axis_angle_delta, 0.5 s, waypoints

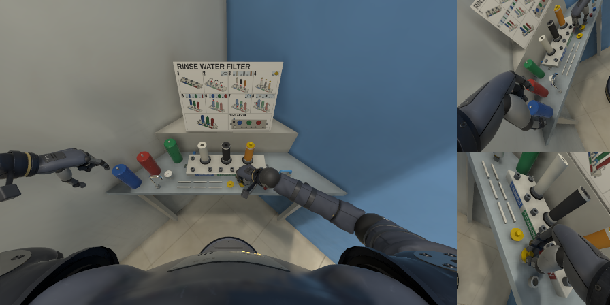R 432 -68 44, 1 0 -100, 77 64 1, 6, tips 15 36 124, 24 58 126, 6 56 126, -10 40 62, -21 39 56. L 348 444 282, 0 0 -100, -78 62 0, 43, tips 15 -8 125, 15 -86 126, 6 -44 74, -10 -40 66, -21 -39 60. Base. Head 0 55. Camera 122 0 737, 57 0 -82, 0 -100 0

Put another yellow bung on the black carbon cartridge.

right position: 0.0 0.0 1.2; rotation: -0.87 0.49 0.07 0.1; gripper: 0.0; thumb: 0.1 1.0 -0.3; index: -0.1 -0.4 -0.1; middle: 0.0 -0.3 -0.1; ring: 0.0 0.1 -0.3; little: 0.0 0.2 -0.4
left position: 0.0 0.0 0.0; gripper: 4.2; thumb: 0.0 0.0 0.0; index: 0.0 0.0 0.0; middle: 0.0 0.0 0.0; ring: 0.0 0.0 0.0; little: 0.0 0.0 0.0
base: 0.0 0.0 0.0
